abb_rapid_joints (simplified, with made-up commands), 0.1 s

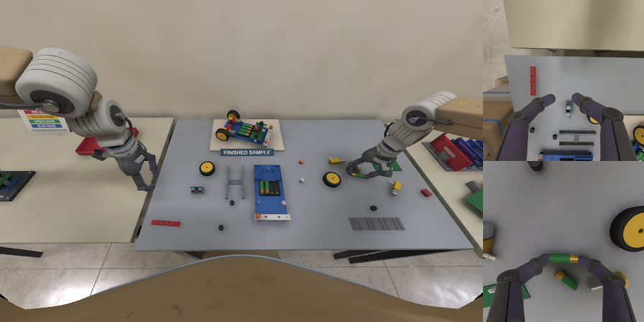R joints 92 47 -123 69 -59 12 42, 426 -464 817, 0 0 -100, 29 96 0, 43, tips 0 -30 146, 0 29 146. L joints 112 39 -117 121 -70 7 -6, 338 267 935, 1 0 -100, 100 7 1, 26, tips 0 22 146, 0 -21 147. Torso joints 514. Base. Head 0 54. Camera 94 -1 1373, 58 0 -81, 0 -100 0
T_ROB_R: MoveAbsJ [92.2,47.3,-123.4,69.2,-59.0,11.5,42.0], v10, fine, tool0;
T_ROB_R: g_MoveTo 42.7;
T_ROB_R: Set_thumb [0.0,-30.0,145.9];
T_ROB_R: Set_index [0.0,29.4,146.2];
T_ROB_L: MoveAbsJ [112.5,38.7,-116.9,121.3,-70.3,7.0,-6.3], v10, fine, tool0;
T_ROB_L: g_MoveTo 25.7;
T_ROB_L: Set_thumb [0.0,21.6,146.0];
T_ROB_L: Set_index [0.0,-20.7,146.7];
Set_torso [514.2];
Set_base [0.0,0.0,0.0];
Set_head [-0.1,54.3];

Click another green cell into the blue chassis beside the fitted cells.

T_ROB_R: MoveAbsJ [93.0,47.8,-123.2,70.1,-59.8,11.3,42.1], v40, fine, tool0;
T_ROB_R: g_MoveTo 28.0;
T_ROB_R: Set_thumb [0.0,-13.3,141.7];
T_ROB_R: Set_index [0.0,7.2,139.1];
T_ROB_L: g_MoveTo 25.5;
T_ROB_L: Set_thumb [0.0,22.0,146.6];
T_ROB_L: Set_index [0.0,-20.6,147.0];
Set_head [0.0,54.3];
